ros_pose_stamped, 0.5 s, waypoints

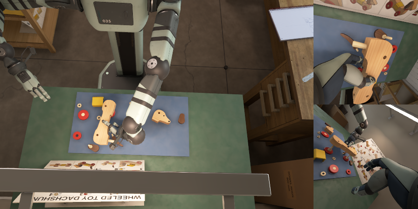R 420 -290 187, 26 22 -94, 72 60 35, 62, tips 13 2 104, 20 77 105, 5 76 105, -9 34 55. L 520 -45 91, -53 -83 -16, -10 -13 99, 28, tips 11 -18 104, 20 -59 106, 5 -58 105, -8 -36 47. Base. Camera 755 123 1065, -32 6 -95, -1 100 6
right_pose: {position: {x: 0.4199, y: -0.2901, z: 0.1867}, orientation: {x: 0.417, y: 0.892, z: 0.160, w: 0.073}}
right_gripper: {position: 0.0621}
right_thumb: {thumb_x: 0.0126, thumb_y: 0.0018, thumb_z: 0.1043}
right_index: {index_x: 0.0200, index_y: 0.0767, index_z: 0.1051}
right_middle: {middle_x: 0.0053, middle_y: 0.0763, middle_z: 0.1053}
right_ring: {ring_x: -0.0086, ring_y: 0.0339, ring_z: 0.0553}
left_pose: {position: {x: 0.5205, y: -0.0455, z: 0.0909}, orientation: {x: 0.731, y: -0.217, z: -0.175, w: 0.623}}
left_gripper: {position: 0.0277}
left_thumb: {thumb_x: 0.0108, thumb_y: -0.0183, thumb_z: 0.1044}
left_index: {index_x: 0.0199, index_y: -0.0589, index_z: 0.1055}
left_middle: {middle_x: 0.0053, middle_y: -0.0584, middle_z: 0.1051}
left_ring: {ring_x: -0.0084, ring_y: -0.0358, ring_z: 0.0472}
base: {forward: 0.0000, left: 0.0000, turn_left: 0.000}

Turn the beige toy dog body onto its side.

right_pose: {position: {x: 0.4198, y: -0.2877, z: 0.1873}, orientation: {x: 0.416, y: 0.892, z: 0.159, w: 0.074}}
right_gripper: {position: 0.0622}
right_thumb: {thumb_x: 0.0126, thumb_y: 0.0022, thumb_z: 0.1043}
right_index: {index_x: 0.0200, index_y: 0.0768, index_z: 0.1051}
right_middle: {middle_x: 0.0052, middle_y: 0.0758, middle_z: 0.1054}
right_ring: {ring_x: -0.0086, ring_y: 0.0342, ring_z: 0.0554}
left_pose: {position: {x: 0.5213, y: -0.0434, z: 0.0772}, orientation: {x: 0.729, y: -0.227, z: -0.163, w: 0.625}}
left_gripper: {position: 0.0128}
left_thumb: {thumb_x: 0.0145, thumb_y: -0.0353, thumb_z: 0.1003}
left_index: {index_x: 0.0185, index_y: -0.0489, index_z: 0.1032}
left_middle: {middle_x: 0.0054, middle_y: -0.0513, middle_z: 0.1037}
left_ring: {ring_x: -0.0084, ring_y: -0.0353, ring_z: 0.0475}
base: {forward: 0.0001, left: -0.0001, turn_left: 0.000}
